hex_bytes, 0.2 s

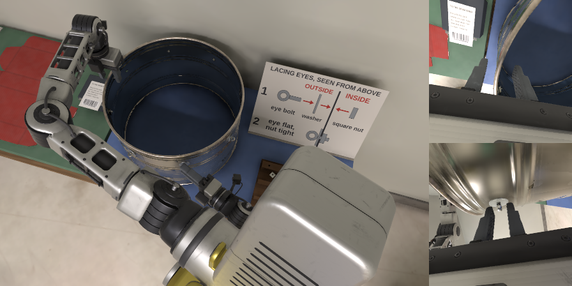R -79 912 321, -77 0 64, 0 100 0, 22. L -319 850 609, 0 100 1, 96 0 -27, 44. Base. Camera 1117, 1 91 41, 100 -1 0

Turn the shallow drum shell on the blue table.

800800800800800800CBE800800800800800800966800800800
